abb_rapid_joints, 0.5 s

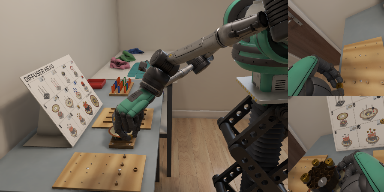R joints 42 25 -67 85 32 -17 85, 528 96 878, 1 86 -51, 100 0 2, 34, tips 18 12 125, 16 79 125, 6 44 72, -10 41 64, -21 39 58. L joints 126 65 -142 121 51 -64 97, 470 312 956, -1 -1 -100, -86 -50 1, 7, tips 16 -35 124, 24 -58 125, 7 -56 124, -10 -43 56, -22 -42 51. Torso joints 311. Base. Camera 372 929 1296, 9 -94 -34, -100 -8 -2
T_ROB_R: MoveAbsJ [42.0,25.5,-66.7,84.9,31.7,-16.7,84.5], vmax, fine, tool0;
T_ROB_R: g_MoveTo 34.3;
T_ROB_R: Set_thumb [17.5,12.0,124.6];
T_ROB_R: Set_index [15.8,79.0,125.5];
T_ROB_R: Set_middle [6.2,43.6,72.1];
T_ROB_R: Set_ring [-9.6,40.9,63.8];
T_ROB_R: Set_little [-21.2,39.3,58.3];
T_ROB_L: MoveAbsJ [126.5,65.3,-141.7,120.6,50.5,-64.1,97.4], vmax, fine, tool0;
T_ROB_L: g_MoveTo 7.0;
T_ROB_L: Set_thumb [15.9,-35.1,123.9];
T_ROB_L: Set_index [23.9,-58.2,125.3];
T_ROB_L: Set_middle [6.5,-55.8,124.4];
T_ROB_L: Set_ring [-10.0,-43.0,56.0];
T_ROB_L: Set_little [-21.9,-41.9,51.0];
Set_torso [310.9];
Set_base [0.0,0.0,0.0];

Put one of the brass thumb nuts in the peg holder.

T_ROB_R: MoveAbsJ [42.1,25.3,-67.0,84.2,31.7,-16.5,84.5], vmax, fine, tool0;
T_ROB_R: g_MoveTo 33.0;
T_ROB_R: Set_thumb [14.8,12.8,124.3];
T_ROB_R: Set_index [15.2,77.9,125.3];
T_ROB_R: Set_middle [6.2,43.6,72.2];
T_ROB_R: Set_ring [-9.6,41.0,63.1];
T_ROB_R: Set_little [-20.8,39.3,58.0];
T_ROB_L: MoveAbsJ [112.8,83.1,-135.7,112.1,50.9,-35.6,50.2], vmax, fine, tool0;
T_ROB_L: g_MoveTo 0.0;
T_ROB_L: Set_thumb [15.9,-46.1,120.9];
T_ROB_L: Set_index [21.9,-49.2,121.3];
T_ROB_L: Set_middle [6.3,-52.3,122.7];
T_ROB_L: Set_ring [-10.2,-43.3,55.8];
T_ROB_L: Set_little [-21.5,-41.9,51.0];
Set_torso [311.8];
Set_base [0.0,-0.1,0.0];
